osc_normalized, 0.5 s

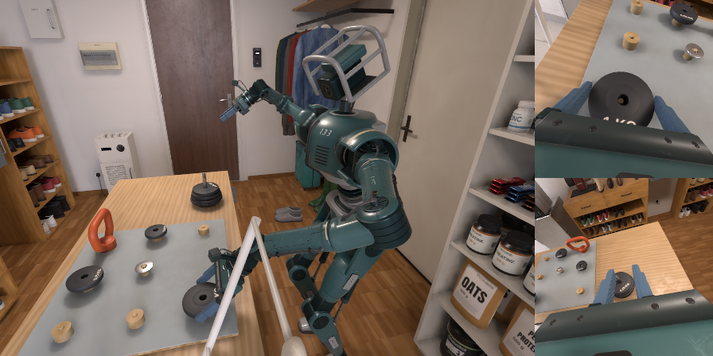R 445 -310 373, 82 1 -57, 0 -100 -1, 30. L 565 362 53, 75 1 -66, 1 -100 -1, 106. Base. Camera 500 898 632, -19 -89 -42, -98 21 -1

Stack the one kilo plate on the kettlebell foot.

[0.000, 0.000, 0.000, 0.000, 0.000, 0.000, 0.46, 0.062, -0.474, 0.221, -0.006, -0.002, -0.228, -0.67, 0.000, 0.000, 0.000]
